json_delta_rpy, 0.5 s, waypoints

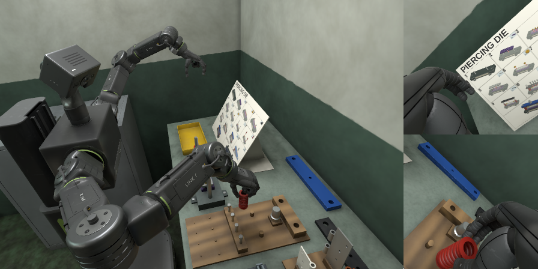R 527 -279 144, 0 0 -100, 100 0 0, 22, tips 13 21 104, 20 56 105, 5 56 105, -8 35 48, -18 35 43. L 500 328 335, 0 0 -100, -100 0 0, 65, tips 13 0 104, 20 -78 105, 5 -78 105, -8 -34 56, -18 -33 50. Base. Camera 357 -743 680, 11 83 -54, 98 -19 -9

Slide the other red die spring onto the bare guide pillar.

{"right": {"position": {"x": -68.5, "y": 97.2, "z": 53.9}, "rotation": {"roll": 0.1, "pitch": 0.3, "yaw": 0.1}, "grip": 0.09, "thumb": {"thumb_x": 0.9, "thumb_y": 13.6, "thumb_z": -3.8}, "index": {"index_x": -0.8, "index_y": -6.1, "index_z": -1.6}, "middle": {"middle_x": -0.3, "middle_y": -8.0, "middle_z": -3.0}, "ring": {"ring_x": -0.1, "ring_y": 0.0, "ring_z": 0.1}, "little": {"little_x": 0.5, "little_y": -0.6, "little_z": 0.4}}, "left": {"position": {"x": 0.5, "y": 0.6, "z": -0.3}, "thumb": {"thumb_x": 0.2, "thumb_y": -0.1, "thumb_z": -0.8}, "index": {"index_x": 0.0, "index_y": -0.6, "index_z": -0.1}, "middle": {"middle_x": 0.0, "middle_y": 0.1, "middle_z": 0.0}, "ring": {"ring_x": -0.1, "ring_y": 0.2, "ring_z": -0.6}, "little": {"little_x": 0.5, "little_y": 0.0, "little_z": -0.8}}}
